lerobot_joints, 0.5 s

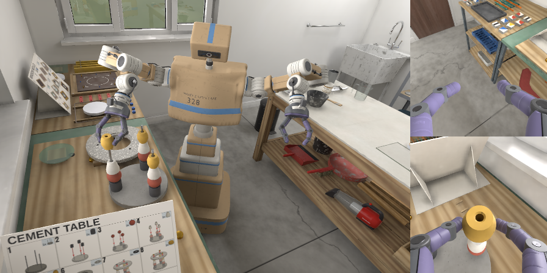R joints 132 36 -108 90 -71 -13 -120, 606 -318 1072, 76 -11 -64, -14 -99 0, 39, tips 0 -28 145, 0 28 146. L joints 150 58 -112 112 -73 -3 -128, 510 375 1103, 77 -1 -64, -1 -100 0, 52, tips 0 34 146, 0 -34 147. Torso joints 383. Base. Camera 1288 48 1634, -81 -2 -59, -9 99 8
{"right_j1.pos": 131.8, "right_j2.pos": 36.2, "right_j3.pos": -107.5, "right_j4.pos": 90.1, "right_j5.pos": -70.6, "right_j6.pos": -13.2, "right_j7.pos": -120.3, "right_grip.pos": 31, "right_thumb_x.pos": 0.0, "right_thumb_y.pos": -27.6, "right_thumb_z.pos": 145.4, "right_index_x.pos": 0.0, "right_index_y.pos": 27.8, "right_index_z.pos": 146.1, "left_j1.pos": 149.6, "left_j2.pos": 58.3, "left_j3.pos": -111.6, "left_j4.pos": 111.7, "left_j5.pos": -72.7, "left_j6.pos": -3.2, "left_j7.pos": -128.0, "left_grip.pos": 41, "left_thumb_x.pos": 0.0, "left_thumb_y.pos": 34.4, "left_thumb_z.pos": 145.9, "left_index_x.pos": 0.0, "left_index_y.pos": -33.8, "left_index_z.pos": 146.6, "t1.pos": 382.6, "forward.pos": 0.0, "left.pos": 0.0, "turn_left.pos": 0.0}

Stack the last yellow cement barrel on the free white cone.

{"right_j1.pos": 125.1, "right_j2.pos": 38.9, "right_j3.pos": -109.1, "right_j4.pos": 96.4, "right_j5.pos": -66.0, "right_j6.pos": -20.9, "right_j7.pos": -117.6, "right_grip.pos": 19, "right_thumb_x.pos": 0.0, "right_thumb_y.pos": -5.2, "right_thumb_z.pos": 137.7, "right_index_x.pos": 0.0, "right_index_y.pos": -4.2, "right_index_z.pos": 134.1, "left_j1.pos": 149.6, "left_j2.pos": 58.4, "left_j3.pos": -111.6, "left_j4.pos": 111.7, "left_j5.pos": -72.7, "left_j6.pos": -3.2, "left_j7.pos": -128.0, "left_grip.pos": 41, "left_thumb_x.pos": 0.0, "left_thumb_y.pos": 35.1, "left_thumb_z.pos": 145.9, "left_index_x.pos": 0.0, "left_index_y.pos": -34.9, "left_index_z.pos": 146.6, "t1.pos": 382.6, "forward.pos": 0.0, "left.pos": 0.0, "turn_left.pos": 0.0}
